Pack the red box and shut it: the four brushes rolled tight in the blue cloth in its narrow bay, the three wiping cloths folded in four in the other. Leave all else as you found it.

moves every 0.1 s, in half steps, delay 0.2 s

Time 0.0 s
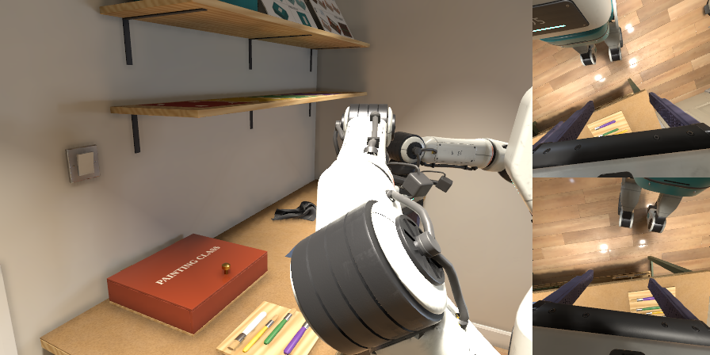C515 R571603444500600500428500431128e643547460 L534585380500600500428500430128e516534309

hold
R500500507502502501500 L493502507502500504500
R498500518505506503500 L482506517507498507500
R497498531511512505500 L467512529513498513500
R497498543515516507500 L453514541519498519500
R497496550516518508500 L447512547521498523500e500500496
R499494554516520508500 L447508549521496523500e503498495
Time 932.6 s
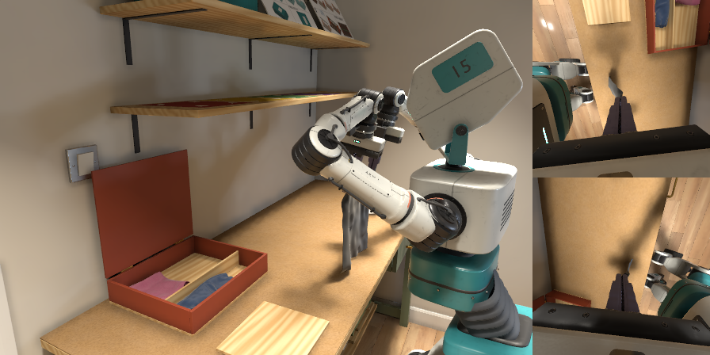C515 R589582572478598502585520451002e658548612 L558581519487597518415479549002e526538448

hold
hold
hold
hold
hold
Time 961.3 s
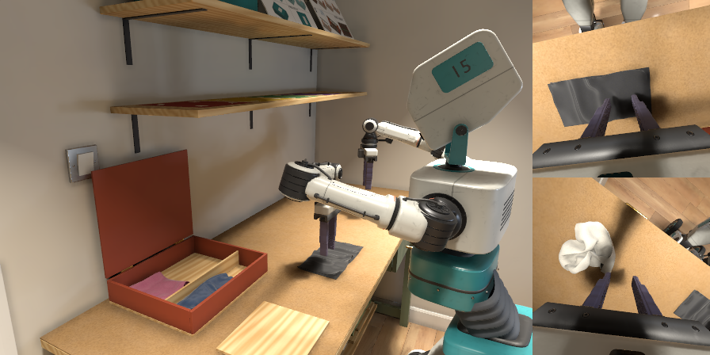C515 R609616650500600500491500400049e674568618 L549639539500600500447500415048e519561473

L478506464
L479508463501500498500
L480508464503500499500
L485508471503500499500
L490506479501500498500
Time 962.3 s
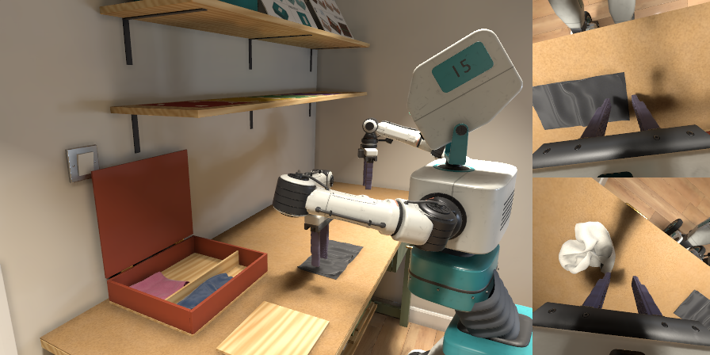C515 R609616650500600500491500400049e674568618 L541641526502600503447503416048e514564454

L497518501
L497522501500502500500
L499522502
L499522502
L499518502e499504502
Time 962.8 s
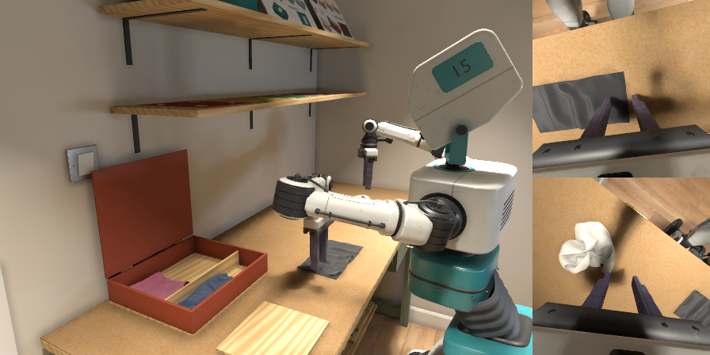C515 R609616650500600500491500400049e674568618 L540645526502600503446503416048e514566454

L497512501500502500500e501498503
L499506502
hold
L500500500
hold
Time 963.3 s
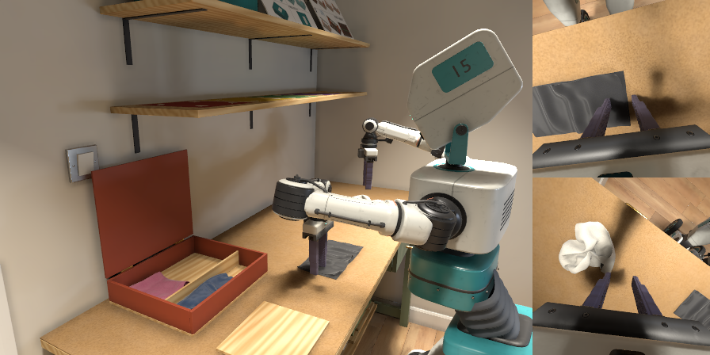C515 R609615650500600500491500400049e674568618 L540649526502600502445503416048e514567455

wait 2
L500502500
hold
L500504500
L500504500
L500506500
L500506500
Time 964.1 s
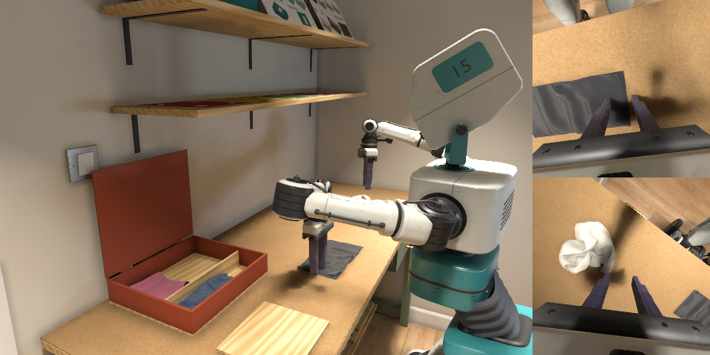C515 R609616650500600500491500400049e674568618 L540649526502600502445503416048e514567455

L500506500
L500504500
L500504500
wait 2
L502504501500500500496
L503504502
L504504505
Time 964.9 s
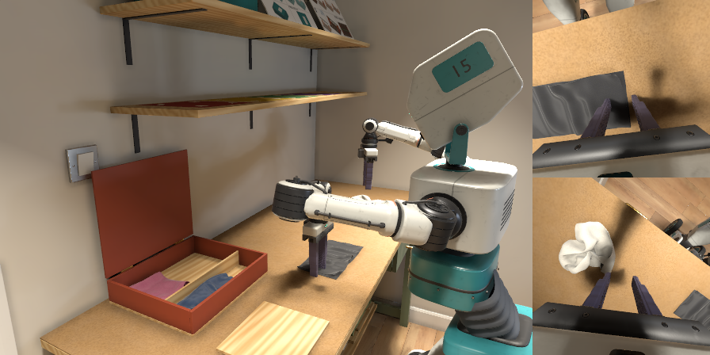C515 R609616650500600500491500400049e674568618 L540650526502600503445503416048e514568455

L502504504500500500495
L502504504
L502504504501500498496
L504506505
L504506505501500498496
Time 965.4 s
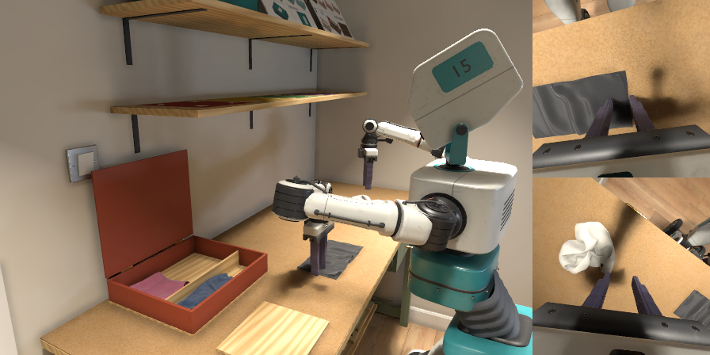C515 R609616650500600500491500400049e674568618 L541650527502600503445504416039e514568456

L506506506
L504504505501500498496
L504506505
L502506504503500499496
L504506505
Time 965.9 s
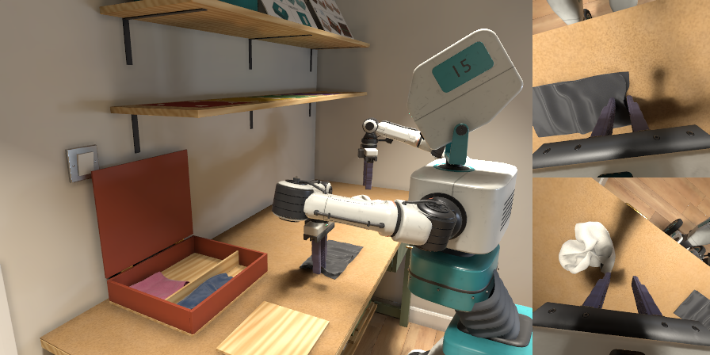C515 R609616650500600500491500400049e674568618 L541650529503600504445505417027e514568457

L504506505501498498496
L505504508502498497500
L506504506504500498496
L505506508
L504504505502500497496
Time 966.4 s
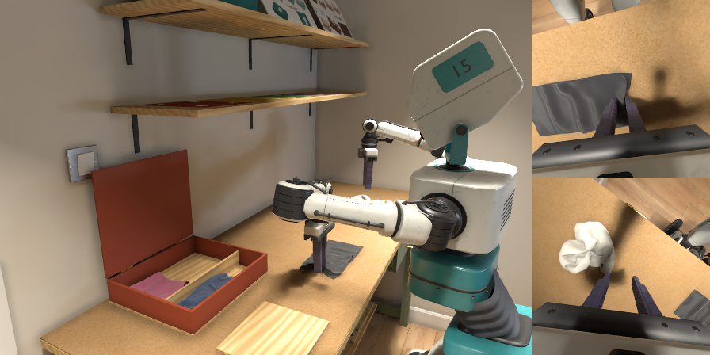C515 R609616650500600500491500400049e674568618 L542650529504600505446507416020e514568457

L505504508502500497500
L503504507501500498497
L503506507
L502506504500500500497
hold
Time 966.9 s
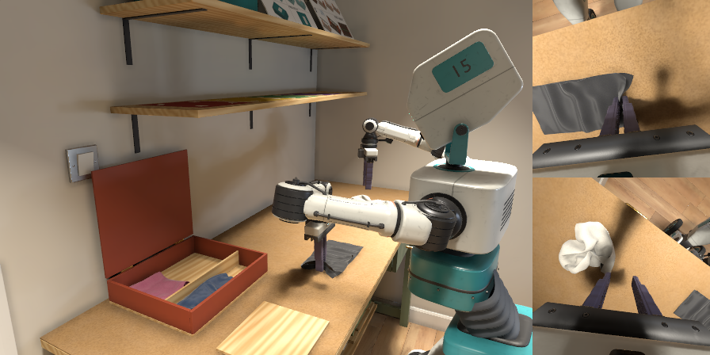C515 R609615650500600500491500400049e674568618 L543650531505600507446509417008e514569457

L502506501501500498497
hold
hold
L502504501500500500505
hold
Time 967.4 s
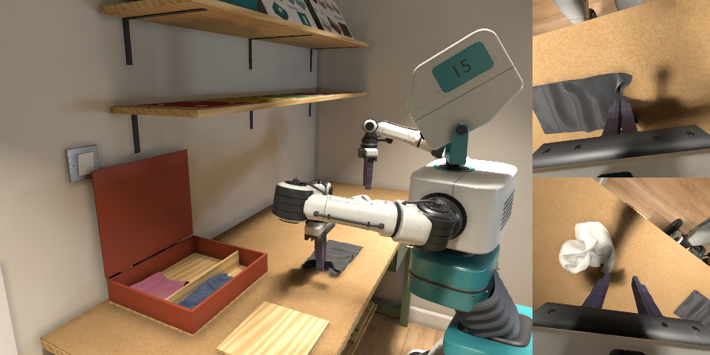C515 R609615650500600500491500400049e674568618 L543650531505600508446509417003e514569457

L500506500
hold
hold
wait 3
L502494501
L502486504497500501500
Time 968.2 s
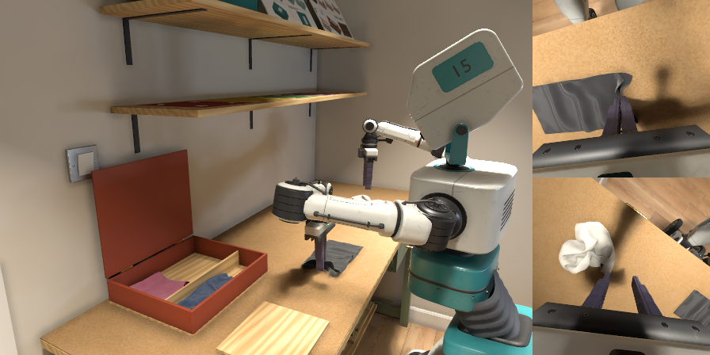C515 R609615650500600500491500400049e674568618 L543650531505600508446509417003e514569457

L503472507
L503460507496500502500
L505456510
L508456514
L509458515499502502500
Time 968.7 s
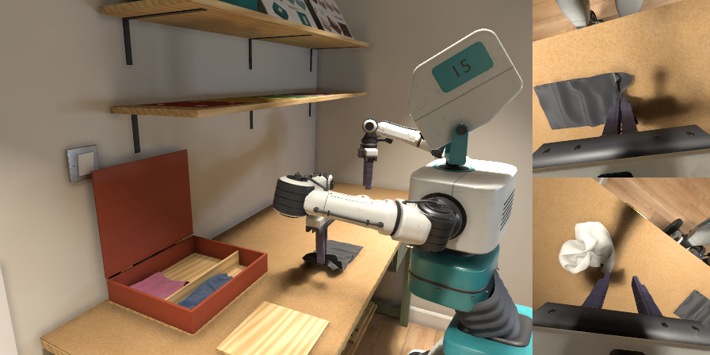C515 R609615650500600500491500400049e674568618 L544643532504600505446507416003e514566459

L509458515
L508460514497500501500
L508460517
L508458517499500502500e512474519
L509458515499500502500e514470519
